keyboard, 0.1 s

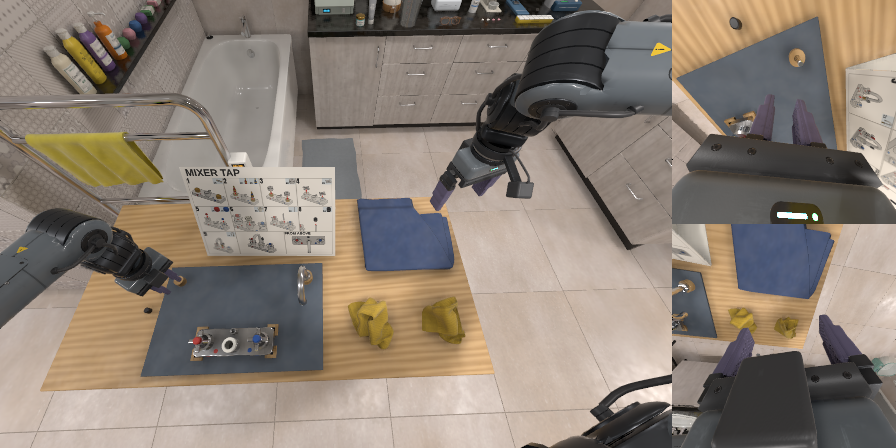R 256 433 310, 0 100 0, 94 0 35, 94. L -439 660 189, 0 100 0, 47 0 88, 28. Base. Camera 1637, 0 87 49, 100 0 0

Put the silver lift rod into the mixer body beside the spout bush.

L> a11 f4 w10
